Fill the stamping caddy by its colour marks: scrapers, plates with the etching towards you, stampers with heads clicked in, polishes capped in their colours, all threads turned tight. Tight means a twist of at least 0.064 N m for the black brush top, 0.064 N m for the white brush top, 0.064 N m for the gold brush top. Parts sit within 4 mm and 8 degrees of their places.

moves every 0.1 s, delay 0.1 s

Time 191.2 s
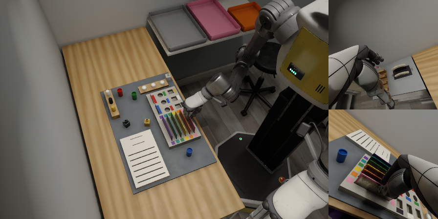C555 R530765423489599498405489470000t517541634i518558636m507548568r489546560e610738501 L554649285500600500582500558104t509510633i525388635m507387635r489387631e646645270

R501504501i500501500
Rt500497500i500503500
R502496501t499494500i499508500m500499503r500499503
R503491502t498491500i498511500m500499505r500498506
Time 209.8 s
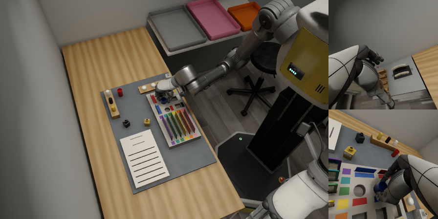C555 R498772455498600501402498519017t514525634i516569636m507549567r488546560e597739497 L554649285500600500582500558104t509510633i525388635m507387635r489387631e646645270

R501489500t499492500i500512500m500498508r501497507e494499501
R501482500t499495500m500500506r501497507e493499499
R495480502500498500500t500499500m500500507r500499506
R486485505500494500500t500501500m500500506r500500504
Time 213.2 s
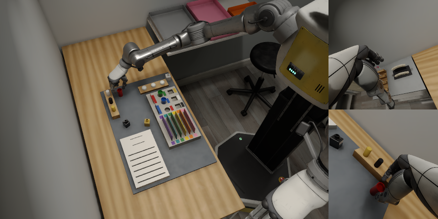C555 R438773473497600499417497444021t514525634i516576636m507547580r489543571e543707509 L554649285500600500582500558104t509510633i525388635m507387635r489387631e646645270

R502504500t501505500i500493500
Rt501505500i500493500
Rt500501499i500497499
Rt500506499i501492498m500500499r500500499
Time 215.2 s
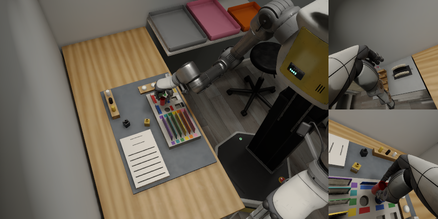C555 R498759445495600500402495517012t515529634i516567636m507549567r489547560e588738496 L554649285500600500582500558104t509510633i525388635m507387635r489387631e646645270

R514501494500501499500t501516496e504503494
R507505498t501515496i503485495
R503510500500500499500t501515496
R501512500t501515496
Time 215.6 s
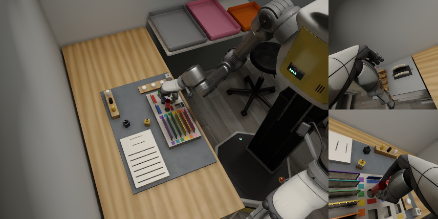C555 R503760443496600500402496519012t515529634i517567636m507549567r489547560e592739494 L554649285500600500582500558104t509510633i525388635m507387635r489387631e646645270

R501511500t501515496
Rt501515496
R501502501t501515496
R500499501t501515496
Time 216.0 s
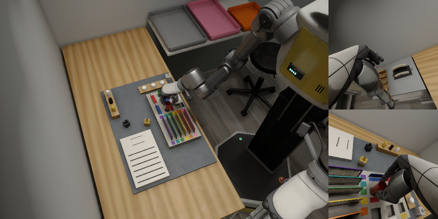C555 R503764443497600500402497519012t515529634i518567636m507549567r489547560e594739494 L554649285500600500582500558104t509510633i525388635m507387635r489387631e646645270

Rt501515496
Rt501515496
Rt501515496
R500500501t501515496
Rt501515496
Rt501515496
Rt501516496
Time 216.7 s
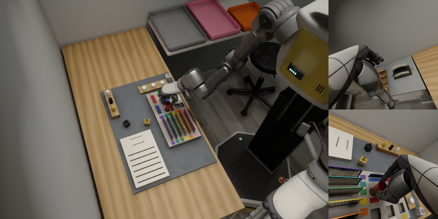C555 R503764443496600500402496519012t515529634i518567636m507549567r489547560e594739494 L554649285500600500582500558104t509510633i525388635m507387635r489387631e646645270

Rt501516496
hold
R500500501501500499500
R499502501
R499504501501500499500
R500506501501500499500
R501506501
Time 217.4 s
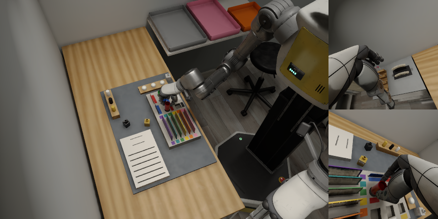C555 R502765443498600502402498519012t515529634i518567636m507549567r489547560e593739494 L554649285500600500582500558104t509510633i525388635m507387635r489387631e646645270

R501506501
R501505501
R501504501
R501503501
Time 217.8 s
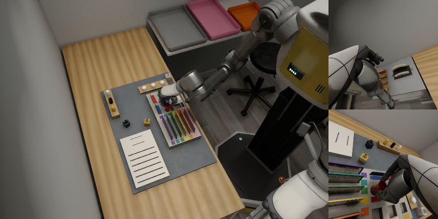C555 R502768443498600502402498518012t515529634i518567636m507549567r489547560e593739494 L554649285500600500582500558104t509510633i525388635m507387635r489387631e646645270

hold
hold
hold
R501503500t501508498i500493498
R501507500t500499500i500499500
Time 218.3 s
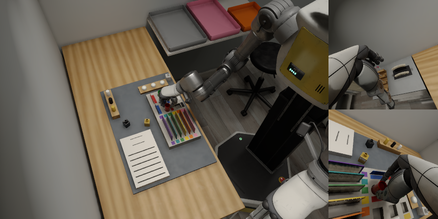C555 R503769443498600502402498518012t515529634i518567636m507549567r489547560e594740494 L554649285500600500582500558104t509510633i525388635m507387635r489387631e646645270

R501507500i500501500
R501505501
Rt500500499i500501500
Rt500499500i500501500
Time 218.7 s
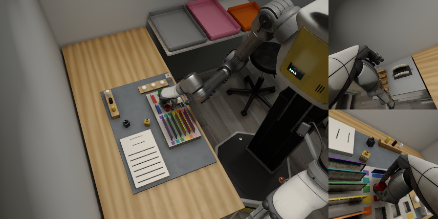C555 R503772443498600502402498519015t515527634i517569636m507549567r489547560e595740494 L554649285500600500582500558104t509510633i525388635m507387635r489387631e646645270

R500496500t499495500i500505500m500500501
R500492500t499493500i500510499m500499506r500498505
R501485501t499492500i500511500r500497507
R501479501t499496500i499507500m499500506r500497507e491498501
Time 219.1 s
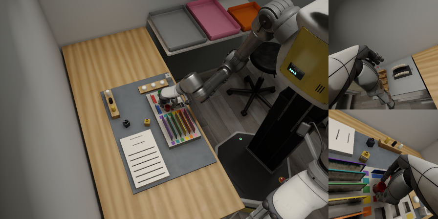C555 R502771443498600502402498518022t514523634i517574636m507548569r489546561e594740494 L554649285500600500582500558104t509510633i525388635m507387635r489387631e646645270

R499472502t500499500i499503500m499500506r500499506e486497501
R497469505t500501500m500500506
R493474510m500499505
R490484513m500500502r500500501
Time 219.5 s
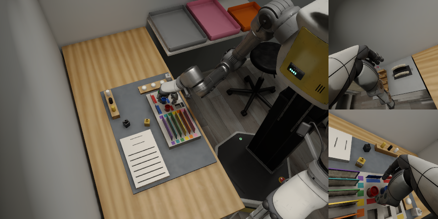C555 R502760444498600502402498519029t513519634i516581635m507548578r489543570e590739494 L554649285500600500582500558104t509510633i525388635m507387635r489387631e646645270

R490495513m500500501r500500501
R494502510
R497503505
R500501502
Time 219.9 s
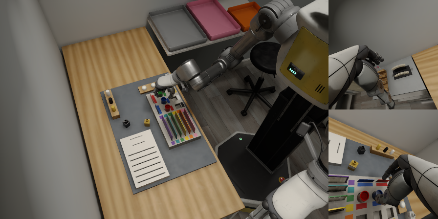C555 R498757449498600502402498518028t514520634i516581635m507547580r489544571e588737497 L554649285500600500582500558104t509510633i525388635m507387635r489387631e646645270

hold
hold
hold
Rt499497501i501505501m500499505
Rt498488502i503515502m499504524
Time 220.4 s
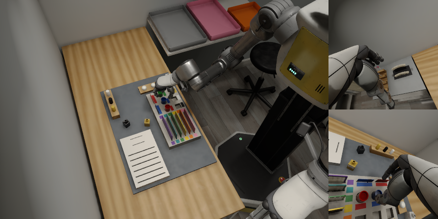C555 R498757449498600502402498518028t514520634i516581635m507547580r489544571e588737497 L554649285500600500582500558104t509510633i525388635m507387635r489387631e646645270

Rt496478501i505524501m498528546
Rt496475498i506523499m498554547
Rt497482497i507516497m499558529
Rm503539508
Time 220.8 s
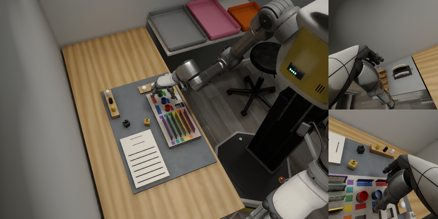C555 R498757449498600502402498518085t509495635i522608636m504585632r489544571e588737497 L554649285500600500582500558104t509510633i525388635m507387635r489387631e646645270

Ri502504499m502518500
hold
R500499501t500502501i500501500m500497500
R497499505500501500500t501506500i500496500m500492500
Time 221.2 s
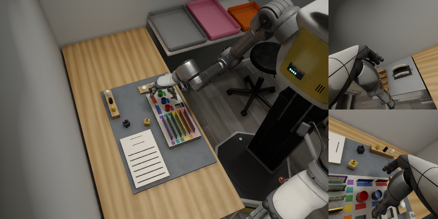C555 R498757449498600502402498518104t509490633i525612635m507613635r489544571e588737497 L554649285500600500582500558104t509510633i525388635m507387635r489387631e646645270

R492499511499503500500t501509500i500492500m500489500
R483499522499505500500t502510500i500490500m500489500
R474500532499507501500i500490500m500489500e488494509
R467502542498509501500i500490500m500489500e485492512
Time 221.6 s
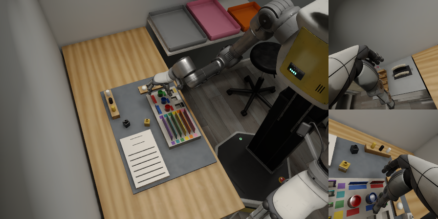C555 R492757456499600501403498524083t510501636i525602635m506599635r489544571e586737498 L554649285500600500582500558104t509510633i525388635m507387635r489387631e646645270

R462505549498511501500t500502498i500490500m500489500e484491510
R463510548498511501500t501505500i500490500m500489500e485492507
R467516541498510501500t501508500i500489500m500490500
R476523530499507502500t502510500i500490500m500495500
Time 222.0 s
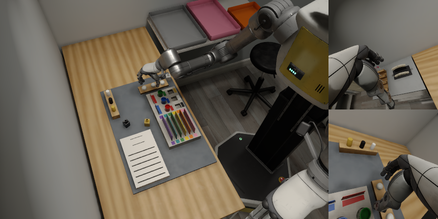C555 R477761475498600498407499538065t511505634i525589635m506585635r489544571e580733503 L554649285500600500582500558104t509510633i525388635m507387635r489387631e646645270

R485527520500505502500t502511500i500495500m500497500
R494526511t502511500i500497500
R499522504t500503500i500498500m500497500
R501516500m500499500
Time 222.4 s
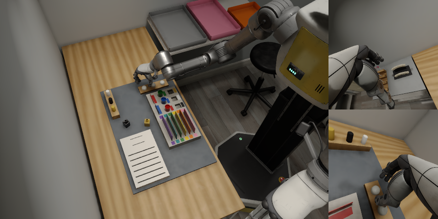C555 R471772483497600497410499544047t513518634i525581635m506581635r489544571e579733502 L554649285500600500582500558104t509510633i525388635m507387635r489387631e646645270

R502509499t500501500
R502503499t500502500i500499500m501500500
R501501500t500508499i500497499m500497499r500500498
Rt500502500i500501500m500501500r500499500
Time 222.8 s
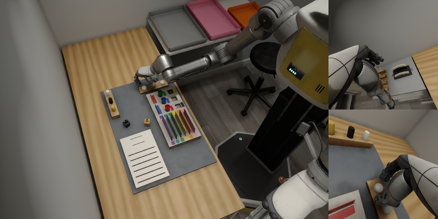C555 R471776482497600498410498544044t513519634i525580635m507580635r489544571e580734501 L554649285500600500582500558104t509510633i525388635m507387635r489387631e646645270

Rt500502500i500499500m500499500r500500501
Rt500499501i500502501m500502501r500500501
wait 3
R501503500t500502500i500497500m500498500
R501507500t501506500i500494500m500495500
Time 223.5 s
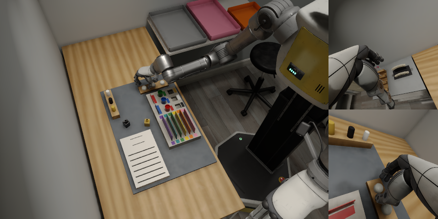C555 R471776483497600498410498544043t514521634i525580636m507580635r489543571e580734501 L554649285500600500582500558104t509510633i525388635m507387635r489387631e646645270

R501507500i500493500m500495500
R501505500t501505500i500493500m500495500
R501503500t501504500i500493500m500495500
Rt501504500i500493500m500495500
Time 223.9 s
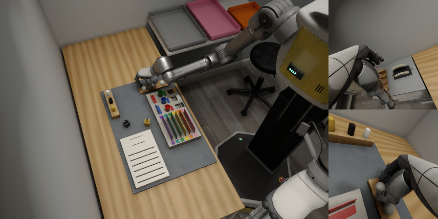C555 R471779483497600498410498543031t515527634i525573636m507575636r489543571e580734500 L554649285500600500582500558104t509510633i525388635m507387635r489387631e646645270

Rt501505500i500493500m500495500
R501501501t501505500i500493500m500495500
Rt500501500i500498499m500495500
Rm500494500
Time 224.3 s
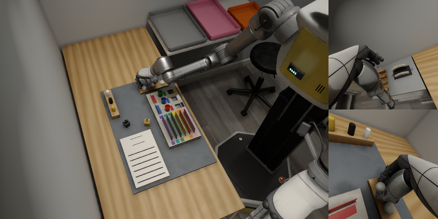C555 R471779482497600498410498543022t515529635i526567637m507569636r489543571e580734500 L554649285500600500582500558104t509510633i525388635m507387635r489387631e646645270

Rt501504499i500495498m500499499
Rt501509498i499492498m500498498r500500499
R502499500t501513497i499491498m500497498r500500497
R502496500t501515496i498491498m500495498r500500497
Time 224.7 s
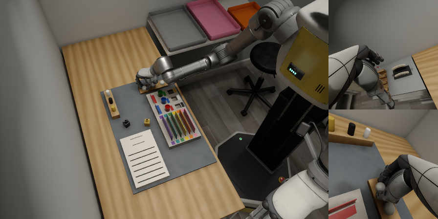C555 R471779483497600498410498543020t515529635i526565636m507567635r489543571e580734500 L554649285500600500582500558104t509510633i525388635m507387635r489387631e646645270

R502490500t501514497r500500497
R503482498500499500500t501513497r500500497e497496506
R509471491500496500500t501513497r500500497
R515464483500493500500t501513496r500500497
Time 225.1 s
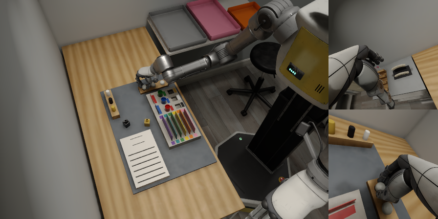C555 R471775482497600497410498543019t515530634i526565636m507566635r489543567e580734501 L554649285500600500582500558104t509510633i525388635m507387635r489387631e646645270

R523466473499490500500t501513496r500501497
R531473463500486500500t501513496r500501497
R538484456500483499500t501513497r500501497e513502504
R542492451500481499500t501513497e514502503
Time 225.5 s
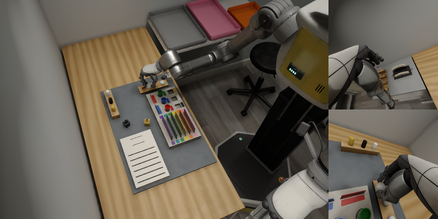C555 R480762471497600497405497530019t515530634i526565636m507566635r489544563e584733504 L554649285500600500582500558104t509510633i525388635m507387635r489387631e646645270

R541497452500481499500t501513497r500501498e514503500
R538498455499483500500t501514497e512504498
R531500464499486499500t501514497r500502499
R523500473499489499500t501514497
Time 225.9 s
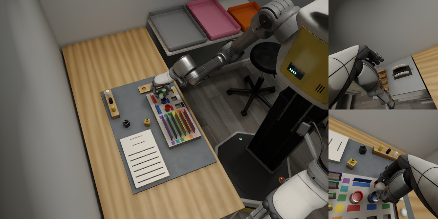C555 R496760451497600497400497504019t515530634i526565636m507566635r489545561e590735505 L554649285500600500582500558104t509510633i525388635m507387635r489387631e646645270

R514500484499493499500t501513496
R507500492t501513496
R503502497t501513496
R501505500t501513497
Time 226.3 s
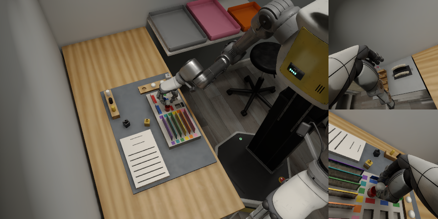C555 R503760443499600497400498493019t515530634i526565636m507566635r489547560e592735504 L554649285500600500582500558104t509510633i525388635m507387635r489387631e646645270

R501508501t501513497
R501510501t501513497
Rt501514497
R501502501t501514496
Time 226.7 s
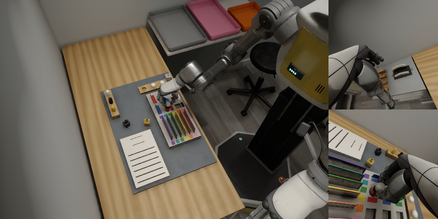C555 R503764443499600496400499493019t515530634i526565636m507566635r489547560e593736504 L554649285500600500582500558104t509510633i525388635m507387635r489387631e646645270

Rt501514496
Rt501514496
Rt501513497
R500501500500500501500t501513497
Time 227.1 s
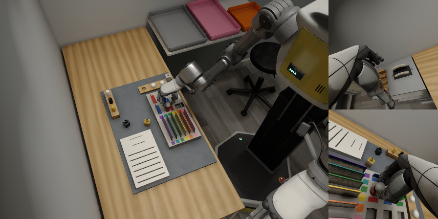C555 R503764443499600496400499493019t515530634i526565636m507566635r489547560e594736504 L554649285500600500582500558104t509510633i525388635m507387635r489387631e646645270

R500502500t501514497
R500502500t501514496
Rt501514496
R501501500t501514497
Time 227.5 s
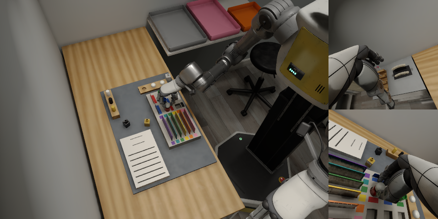C555 R503765443498600496400498493019t515530634i526565636m507566635r489547560e594736503 L554649285500600500582500558104t509510633i525388635m507387635r489387631e646645270

R501502500t501514497
R501502501t501514497
Rt501514497
R501501501t501514497
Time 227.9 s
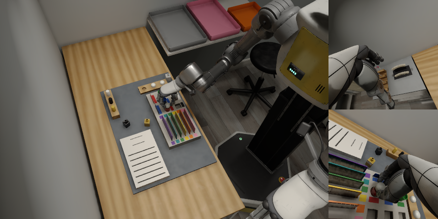C555 R503766443498600496400498493019t515530635i526565636m507566635r489547560e594736503 L554649285500600500582500558104t509510633i525388635m507387635r489387631e646645270

Rt501514496
Rt502519494i498488496m500494497r500499501
R501502501t504535486i496480492m499486494r500499502
R501504501t507551472i494471486m498478488
